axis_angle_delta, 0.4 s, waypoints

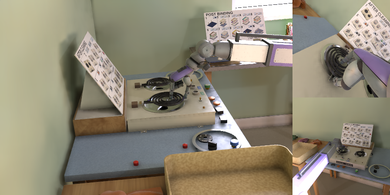R 770 129 86, 7 2 -100, 97 23 7, 24, tips 15 17 122, 16 80 123, 7 32 70, -8 29 64, -17 31 57. Base. Camera 744 1480 662, 11 -91 -39, -99 -9 -8

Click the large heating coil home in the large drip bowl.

position: 0.0 0.2 0.2; rotation: 0.07 -0.05 1.00 2.9; gripper: 0.9; thumb: 0.3 3.4 -1.1; index: 0.3 -3.6 -0.6; middle: 0.0 0.0 0.0; ring: 0.0 0.0 -0.2; little: 0.0 0.0 0.1
